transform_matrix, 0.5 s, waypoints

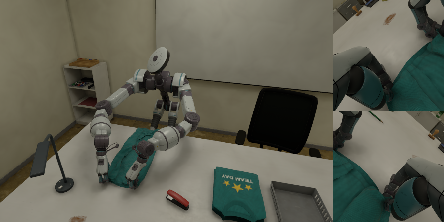R 1027 -93 21, -5 -2 -100, 95 29 -6, 0, tips 21 55 150, 32 68 154, 6 66 152. L 1016 105 25, -6 2 -100, -96 29 6, 0, tips 20 -52 151, 28 -69 155, 6 -65 152. Base. Camera 1821 518 1051, -84 -22 -49, -26 96 1
right matrix: -0.295 0.954 -0.053 1.027 0.955 0.295 -0.016 -0.093 0.000 -0.055 -0.998 0.021; gripper: 0.000; thumb: 0.021 0.055 0.150; index: 0.032 0.068 0.154; middle: 0.006 0.066 0.152
left matrix: -0.291 -0.955 -0.056 1.016 -0.957 0.290 0.022 0.105 -0.005 0.060 -0.998 0.025; gripper: 0.000; thumb: 0.020 -0.052 0.151; index: 0.028 -0.069 0.155; middle: 0.006 -0.065 0.152
base: 0.000 0.000 0.000

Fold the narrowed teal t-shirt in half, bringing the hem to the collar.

right matrix: -0.295 0.954 -0.051 1.027 0.956 0.294 -0.016 -0.093 0.000 -0.053 -0.999 0.021; thumb: 0.025 0.079 0.139; index: 0.029 0.049 0.145; middle: 0.007 0.060 0.149
left matrix: -0.291 -0.955 -0.056 1.014 -0.957 0.291 0.022 0.105 -0.004 0.059 -0.998 0.046; gripper: 0.016; thumb: 0.021 -0.040 0.153; index: 0.030 -0.075 0.155; middle: 0.006 -0.076 0.155
